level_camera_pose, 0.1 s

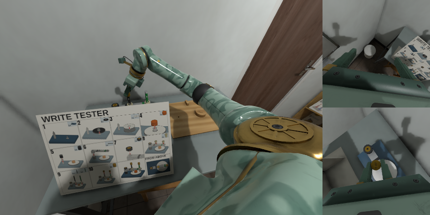R -178 309 482, -51 85 9, 17 0 99, 25. L -464 91 -159, -39 73 56, 78 -5 62, 110. Base. Head -43 41. Camera 500, 0 65 76, 100 0 0
R455577370449585509517500599025 L384523210461573556578495562110 B500500500 E500500

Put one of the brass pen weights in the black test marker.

R456577370449585509517500599043
